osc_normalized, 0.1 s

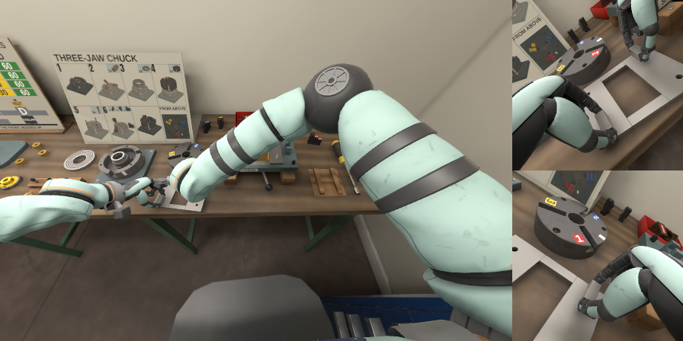R 467 133 27, 6 25 -97, 98 -21 0, 12, tips 13 22 104, 12 57 105, 5 37 58. L 415 250 27, -5 -25 -97, -98 20 0, 13, tips 12 -21 104, 12 -56 105, 5 -37 58. Base. Camera 156 -5 490, 59 -7 -80, -9 -100 2

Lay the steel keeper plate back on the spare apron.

[-0.001, 0.002, 0.063, 0.000, 0.000, 0.000, 1.00, 0.000, 0.000, 0.000, 0.000, 0.000, 0.000, 0.000, 0.000, -0.010, 0.000, 0.000, 0.066, 0.000, 0.000, 0.000, 1.00, 0.003, -0.008, 0.000, 0.000, 0.000, 0.000, 0.000, 0.000, -0.010, 0.000, 0.000, 0.000]
